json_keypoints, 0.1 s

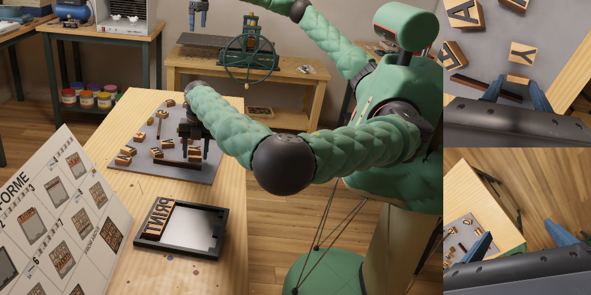R 857 -500 299, 0 0 -100, -22 -98 0, 110. L 678 233 36, 0 0 -100, -98 -19 0, 55. Base. Camera 456 1272 652, 11 -87 -48, -98 -17 8
{"right": {"points": [857.4, -500.4, 419.4, 871.4, -437.0, 299.4, 842.6, -563.7, 299.4]}, "left": {"points": [677.8, 233.1, 156.4, 641.2, 225.7, 36.4, 714.6, 239.7, 36.5]}, "base": [0.0, 0.0, 0.000]}

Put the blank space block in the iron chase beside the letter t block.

{"right": {"points": [857.2, -500.6, 419.6, 871.2, -437.1, 299.6, 842.3, -563.9, 299.6]}, "left": {"points": [678.5, 233.1, 156.3, 650.1, 227.4, 36.3, 706.8, 238.2, 36.3]}}
